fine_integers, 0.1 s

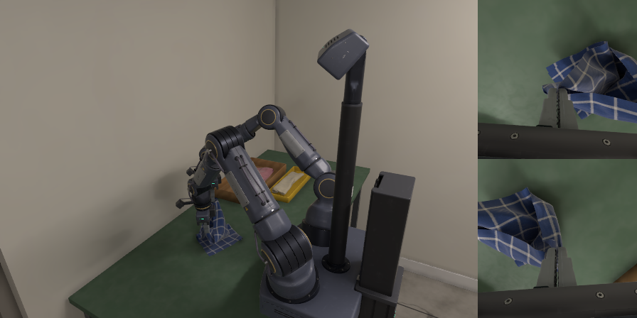R 572 -157 166, 1 0 -100, 71 -70 0, 2. L 487 4 131, 4 -14 -99, 50 -85 14, 1. Base. Camera -215 876 922, 48 -78 -40, -86 -51 -4
57189,-15707,16570,28942,12133,70,211,48731,388,13094,28908,7873,30,149,0,0,0

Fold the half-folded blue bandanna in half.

58266,-16487,19177,30635,6844,52,376,48816,1587,17658,29006,10197,-20,0,4,-5,0
